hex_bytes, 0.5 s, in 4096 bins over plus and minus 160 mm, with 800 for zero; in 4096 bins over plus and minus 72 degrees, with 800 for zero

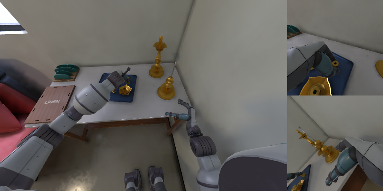R 201 560 290, -66 35 66, 73 8 68, 119, tips 21 -14 152, 30 130 154, 6 130 155. L -142 595 587, 41 83 38, 68 0 -74, 10, tips 21 -36 153, 23 -79 155, 9 -54 86. Camera 649, 0 82 57, 100 0 0

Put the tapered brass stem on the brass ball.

8008007FF80080080000080080080080080080080080080091881667C7F980080CFFF7FD7DA7F080082A7ED8027F07AE
